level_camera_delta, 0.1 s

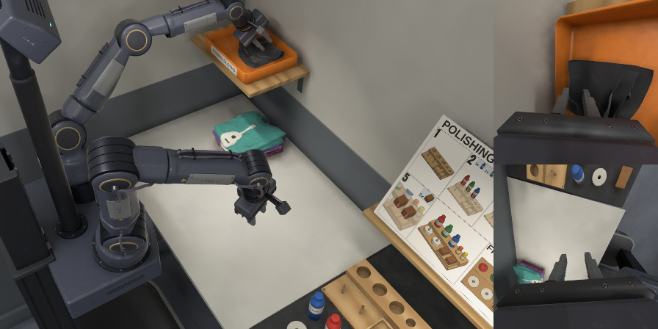R 56 1073 868, 7 97 21, -59 21 -78, 34. L 89 1005 1553, 51 79 34, -66 61 -44, 26. Base. Camera 1404, 2 72 70, 100 -3 0

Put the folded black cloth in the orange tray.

R500500500 L504497501500500500503 B500500500
